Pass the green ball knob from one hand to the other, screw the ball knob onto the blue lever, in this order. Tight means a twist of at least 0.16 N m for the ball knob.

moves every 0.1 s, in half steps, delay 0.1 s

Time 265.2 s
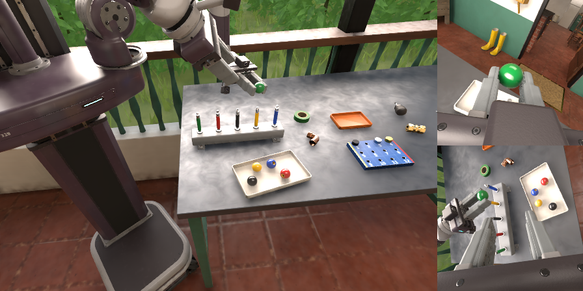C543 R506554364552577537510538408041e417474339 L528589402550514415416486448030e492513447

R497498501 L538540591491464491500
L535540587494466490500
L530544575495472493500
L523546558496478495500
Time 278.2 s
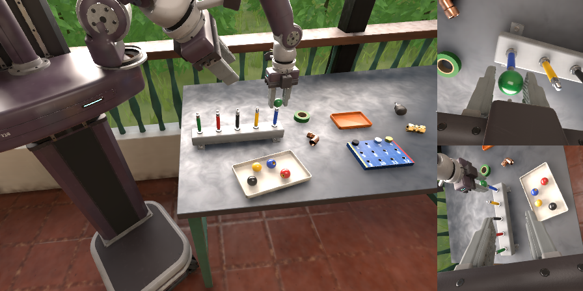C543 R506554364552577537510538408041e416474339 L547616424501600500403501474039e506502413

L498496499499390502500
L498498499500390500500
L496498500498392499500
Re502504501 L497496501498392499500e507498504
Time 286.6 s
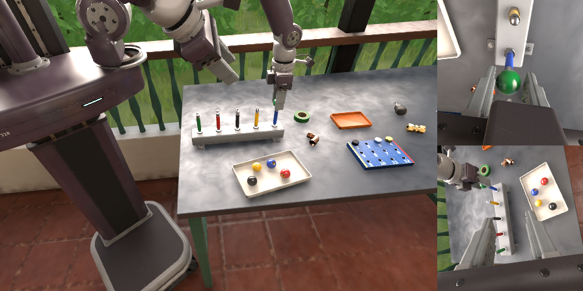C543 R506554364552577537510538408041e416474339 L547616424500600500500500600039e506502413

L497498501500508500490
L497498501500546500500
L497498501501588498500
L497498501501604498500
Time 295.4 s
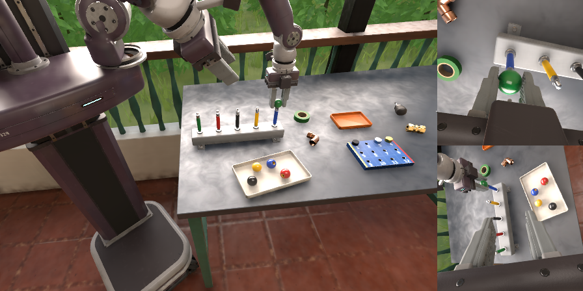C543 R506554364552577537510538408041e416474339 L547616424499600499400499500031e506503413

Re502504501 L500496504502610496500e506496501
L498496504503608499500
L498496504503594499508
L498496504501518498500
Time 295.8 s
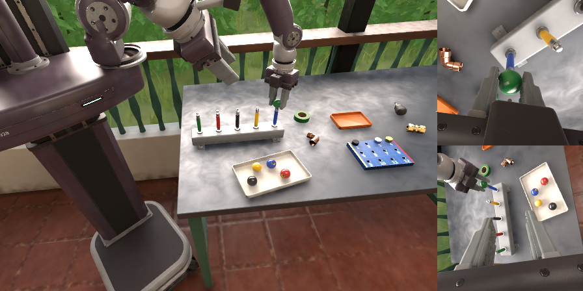C543 R506554364552577537510538408041e416474339 L547616424500600500432500574031e506503413

L499496502501436498500
L498496499500398500500
L498496499498390499500
L498496499498390499500
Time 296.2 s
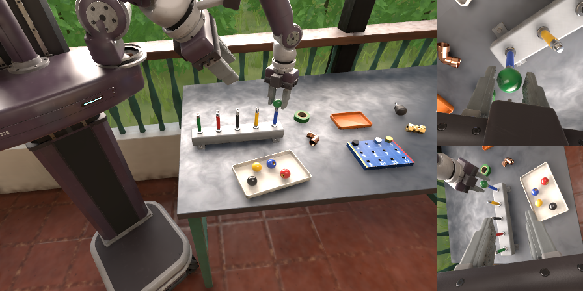C543 R506554364552577537510538408041e416474339 L547616424500600500416500554039e506503413

L497498501500390500500
L497498501499392502500
L496498500499392502500
L496498500500392500500
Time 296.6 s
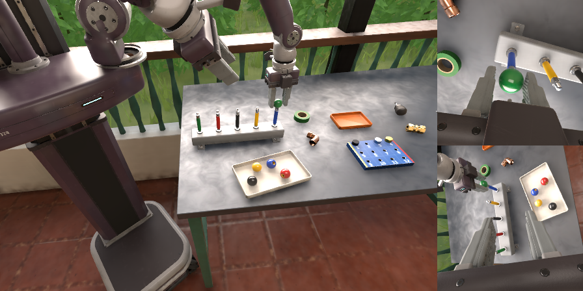C543 R506554364552577537510538408041e416474339 L547616424500600500404500473039e506503413

L498498499500390500500
L498498499498390499500
L497498501498392499500
L497496501500392500500
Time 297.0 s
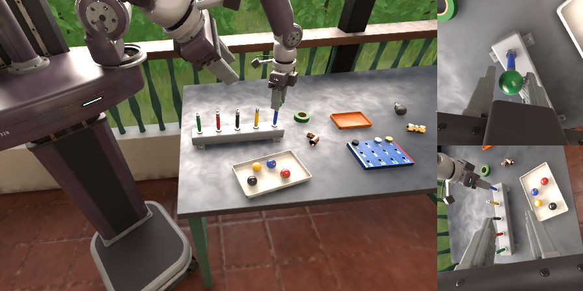C543 R506554364552577537510538408041e416474339 L547616424500600500455500411039e506503413

L497496501500390500500
L497496501498392499500
L497498501498392499500
L498498499498392499500
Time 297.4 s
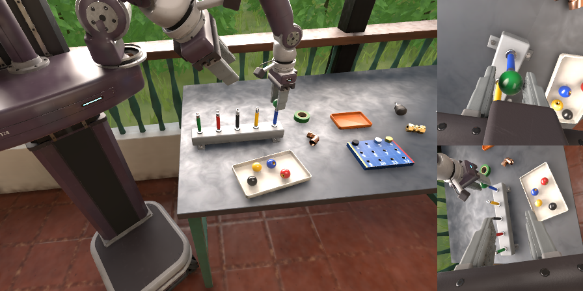C543 R506554364552577537510538408041e416474339 L547616424500600500536500407039e506503413

L498498499498390499500
L497496501500392500500
L496496500499392502500
L496498498498390499500
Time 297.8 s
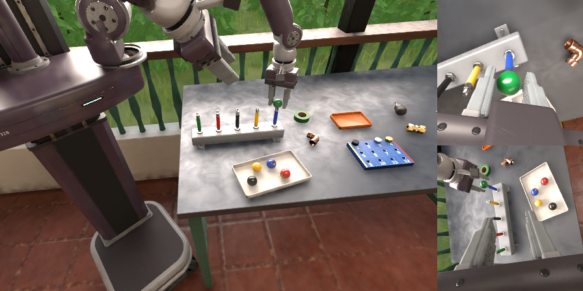C543 R506554364552577537510538408041e416474339 L547616424500600501593500463039e506503413

L497498501498390499500
L497498501498392499500
L497498501500392500500
L496498500500392500500
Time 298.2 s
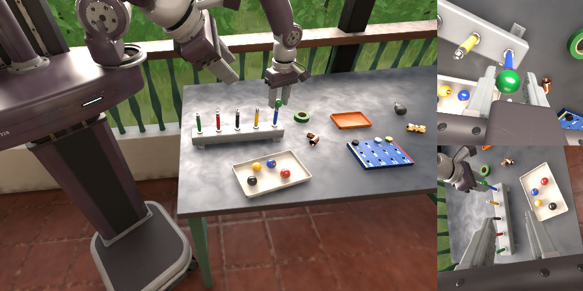C543 R506554364552577537510538408041e416474339 L547616424500600500589500545039e506503413

L496496498500392500500
L498496499498392499500
L497498501498398499500
L497498501500436500500
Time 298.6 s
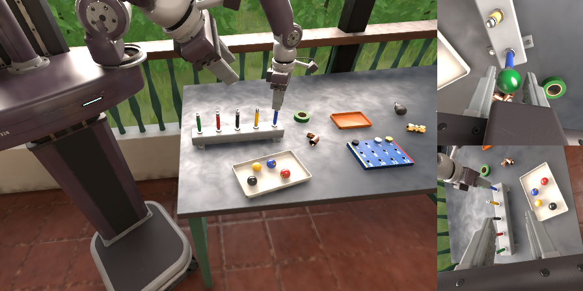C543 R506554364552577537510538408041e416474339 L547616424500600500528500596039e506503413

hold
L497498501500498500500
hold
L497496501500508500490
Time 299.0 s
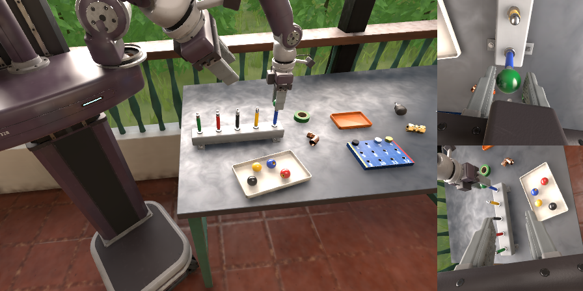C543 R506554364552577537510538408041e416474339 L547616424500600500500500600039e506503413

L498496499500546500500
L498498499501588498500
L498498504501608498500
L498498504501610498500
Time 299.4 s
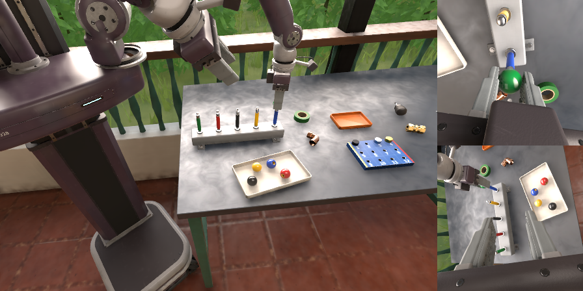C543 R506554364552577537510538408041e416474339 L547616423500600500533500594031e506503413

R497498501 L498498504503610499497
L498496504503610499500
L498496504501608498500
L500496504501610498500
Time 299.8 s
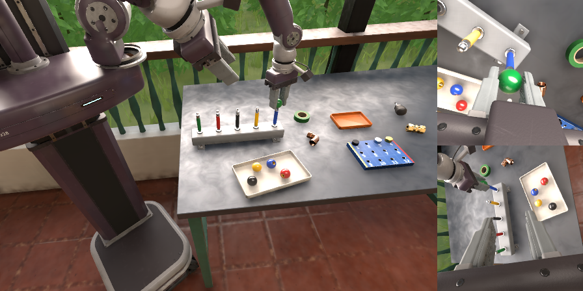C543 R506554364552577537510538408041e416474339 L547616423500600500592500539031e506503413

L500496504503610499500
L500496504503610499500
L500496504501608498500
Re502504501 L500496504501610498500e507498504
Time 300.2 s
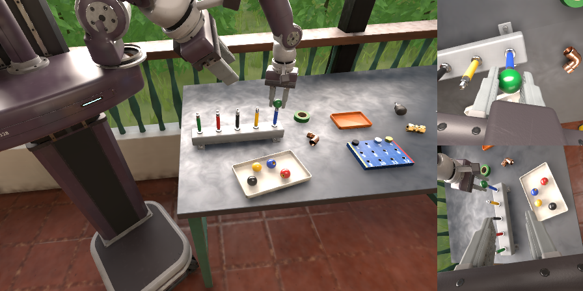C543 R506554364552577537510538408041e416474339 L547616423500600500591500458031e505503413

L500496504503612499500
L500496504503610499500
L500496504503610499500
L500496504501610498500
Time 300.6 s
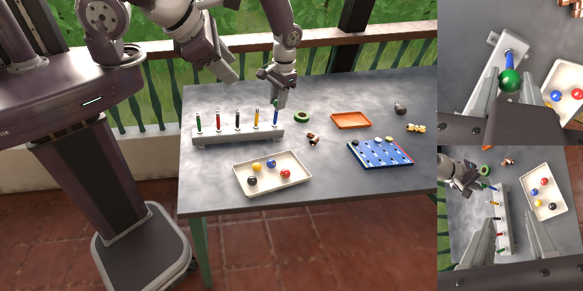C543 R506554364552577537510538408041e416475339 L547616423500600500530500405031e506503413

L500496504501610498500
L500496504504610497500
L500496504504610497500
L501496503501610498500
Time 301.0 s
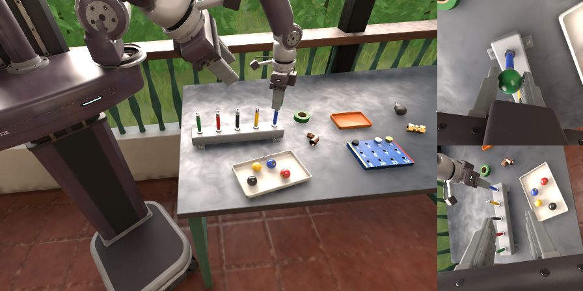C543 R506554364552577537510538408041e416475339 L547616424500600500449500414031e506503413

L501496503501610498500
L500496504503610499500
L500496504503610499500
L500496504502608496500
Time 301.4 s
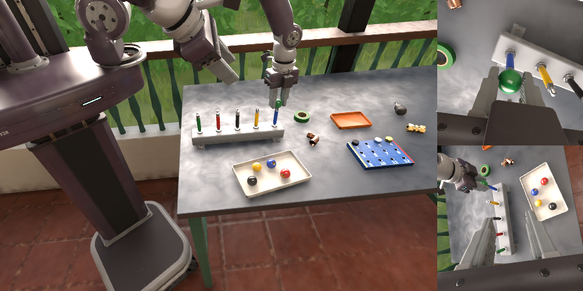C543 R506554364552577537510538408041e416475339 L547616424499600500402499480031e506503413

L499496502502610496500
L499496502501610498500
L498496504501610498500
L498496504501594498508
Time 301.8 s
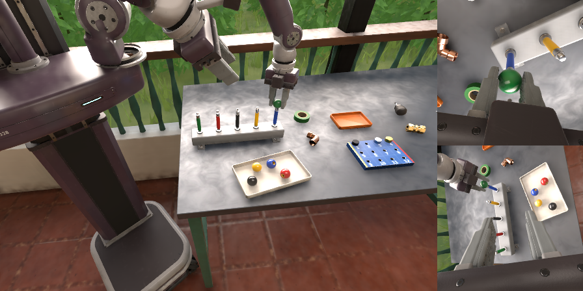C543 R506554364552577537510538408041e416475339 L547616424500600500419500559031e506503413

L498496504501518498500
L497496501500434500500
L497498501500396500500
L498498499500390500500
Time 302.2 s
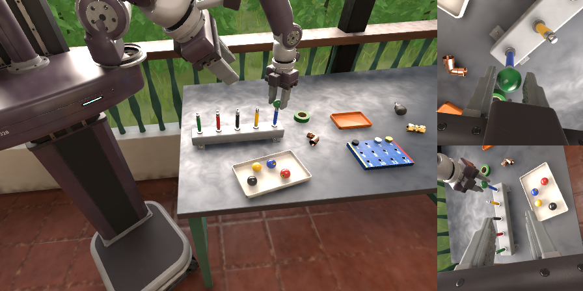C543 R506554364552577537510538408041e416475339 L547616424500600500429500570039e506503414

L496498498500392500500
L498496499500392500500
L497496501498390499500
L497498501498392499500
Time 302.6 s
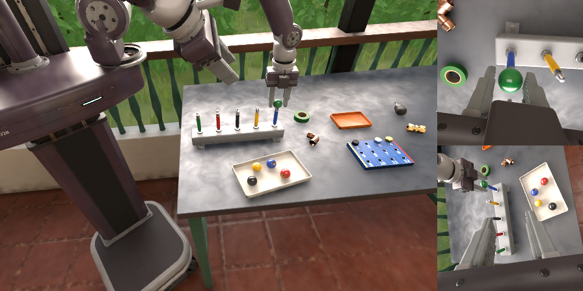C543 R506554364552577537510538408041e416475339 L547616424500600500400500494039e506503413

L497498501499392502500
L497498501499392502500
L498498499500392500500
L496498498498392499500
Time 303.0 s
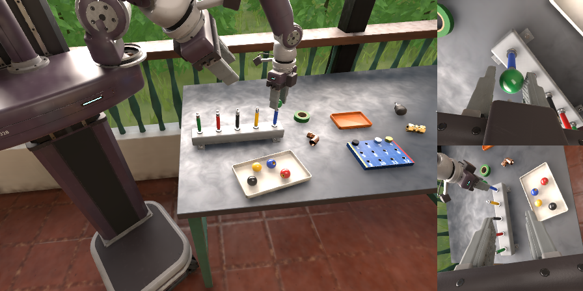C543 R506554364552577537510538408041e416475339 L547616424500600500437500422039e506503413

L496496500498392499500
L497496501500392500500
L497498501500390500500
L497500501498390499500
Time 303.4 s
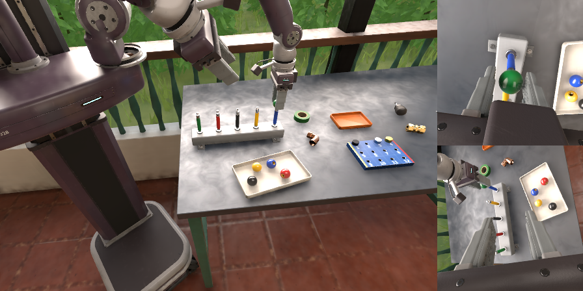C543 R506554364552577537510538408041e416475339 L547615424500600501515501401039e506503413

L497498501498392499500
L496496500497390501500
L496496498498392499500
L498498499500392500500
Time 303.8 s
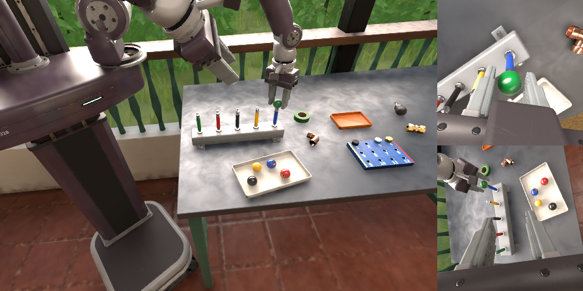C543 R506554364552577537510538408041e416475339 L547616424500600500584500445039e506503413

L497498501500392500500
L497498501498390499500
L497498501498392499500
L497496501500392500500
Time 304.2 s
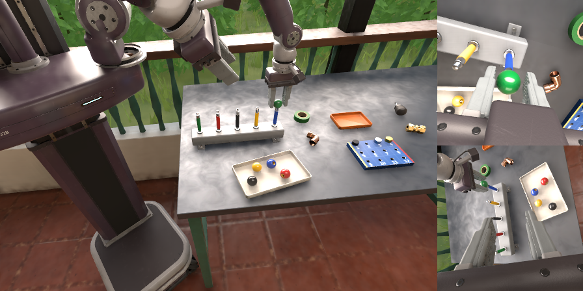C543 R506554364552577537510538408041e416475339 L547616424500600500597500525039e506503413

L496496498500392500500
L498498499498392499500
L497498501498392499500
L497498501500398500500
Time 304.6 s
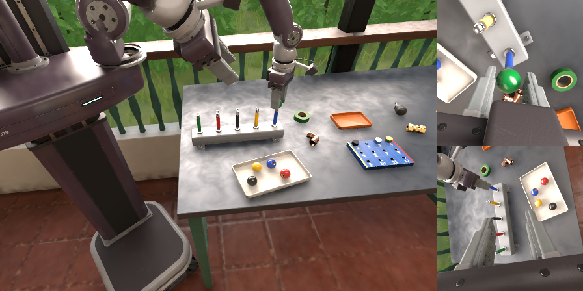C543 R506554364552577537510538408041e416475339 L547616424500600500547500588039e505503413

L497498501500436500500
hold
L496496500500498500500
hold
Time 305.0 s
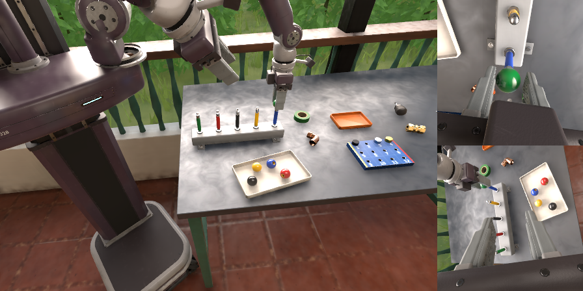C543 R506554364552577537510538408041e416475339 L547616424500600500500500600039e505503413

L498498499
L498502499
L497506501500508500490
L497504501500546500500
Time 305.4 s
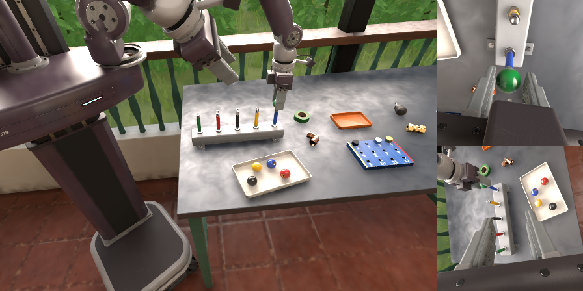C543 R506554364552577537510538408041e416475339 L547616424500600500500500600039e506503413

L497500501501586498500
L498500504501606498500
L498500504500610500500
L498500504500610500497
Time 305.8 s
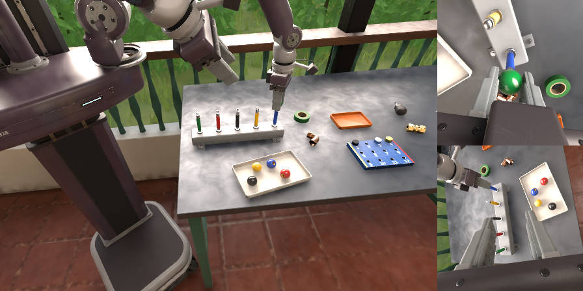C543 R506554364552577537510538408041e416475339 L547617423500600500552500585031e506504413

L497500505503610499500
L497498505503610499500
L500498504501610498500
L500498504501610498500
